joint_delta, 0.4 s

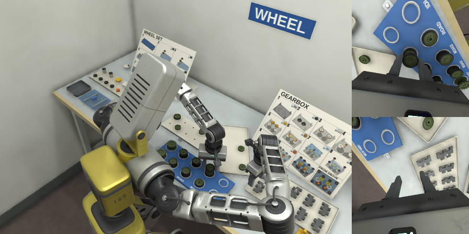R joints 124 56 -122 109 -74 82 -46, 416 -265 121, 0 0 -100, 100 5 0, 48. L joints 109 -3 -108 94 108 -71 137, 346 -86 65, 0 0 -100, -72 70 0, 39. Torso joints 320. Base. Camera -215 -588 1045, 44 59 -68, 80 -60 0

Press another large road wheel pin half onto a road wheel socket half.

L490498491498490508500490 B500500500
